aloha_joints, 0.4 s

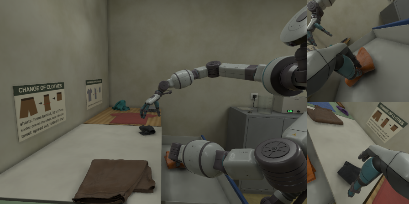R joints -56 127 56 74 124 -35 -31, 860 -404 973, 1 1 -100, 82 57 1, 119, tips 21 -14 152, 30 130 154, 6 130 154. L joints 77 27 -84 79 -57 35 104, 670 -123 752, 0 -41 -91, 0 91 -41, 2, tips 21 -43 154, 29 -65 156, 6 -64 154. Torso joints 488. Base. Camera 769 880 1291, 6 -98 -16, -100 -6 2
[1.343, 0.473, -1.470, 1.382, -0.999, 0.612, 1.818, 0.02, 0.021, -0.043, 0.154, 0.029, -0.065, 0.156, 0.006, -0.064, 0.154, -0.973, 2.218, 0.983, 1.295, 2.171, -0.612, -0.549, 1.00, 0.021, -0.014, 0.152, 0.030, 0.130, 0.154, 0.006, 0.130, 0.154, 0.488, 0.000, 0.000, 0.000]

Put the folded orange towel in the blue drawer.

[1.372, 0.470, -1.503, 1.390, -1.024, 0.600, 1.866, 0.32, 0.021, -0.030, 0.153, 0.030, -0.088, 0.154, 0.006, -0.086, 0.154, -0.973, 2.218, 0.983, 1.295, 2.171, -0.611, -0.550, 1.00, 0.021, -0.014, 0.152, 0.030, 0.129, 0.154, 0.006, 0.130, 0.155, 0.488, 0.000, 0.000, 0.000]
